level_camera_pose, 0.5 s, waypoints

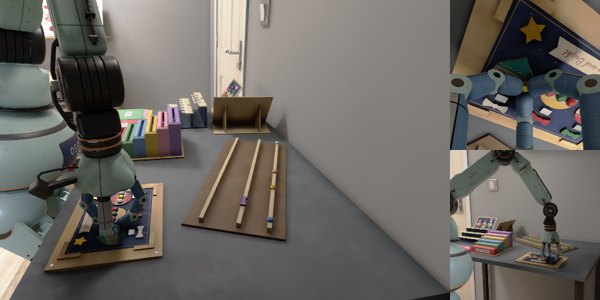R -185 325 391, 0 100 0, -21 0 98, 6, tips 0 -11 132, 10 6 132, -10 5 133. Base. Camera 336, 1 40 92, 100 -2 0
R454581348500600500479500598006t500500500i500500500m500500500 B500500500

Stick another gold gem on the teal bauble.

R454582348500600500479500598013t500495500i504503500m496503500
